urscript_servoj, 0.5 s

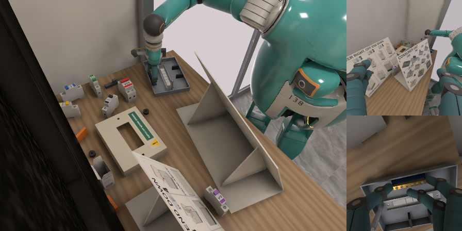R joints -48 52 49 124 -107 91 -37, 96 -562 34, -3 -1 -100, -87 -49 3, 44, tips 0 -31 144, 12 50 146, -12 11 141. L joints 69 50 -5 93 -60 91 -123, 452 117 413, -9 -91 -40, -100 10 0, 126, tips 0 75 145, 12 -74 147, -12 -74 147. Torso joints 469. Base. Camera 797 -256 739, -60 -17 -78, -36 93 7
servoj([-0.8334, 0.9154, 0.8561, 2.1638, -1.8626, 1.5926, -0.6496]) # right
rq_move(165) # right
set_thumb([0.000, -0.031, 0.144]) # right
set_index([0.012, 0.050, 0.146]) # right
set_middle([-0.012, 0.011, 0.141]) # right
servoj([1.2071, 0.8647, -0.0798, 1.6242, -1.0414, 1.5892, -2.1545]) # left
rq_move(0) # left
set_thumb([0.000, 0.075, 0.145]) # left
set_index([0.012, -0.074, 0.147]) # left
set_middle([-0.012, -0.074, 0.147]) # left
set_torso([0.469])
set_base([0.000, 0.000, 0.0000])

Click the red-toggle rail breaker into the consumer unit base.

servoj([-0.8346, 0.9159, 0.8601, 2.1645, -1.8593, 1.5947, -0.6493]) # right
rq_move(99) # right
set_thumb([0.000, -0.046, 0.145]) # right
set_index([0.012, 0.053, 0.147]) # right
set_middle([-0.012, 0.044, 0.146]) # right
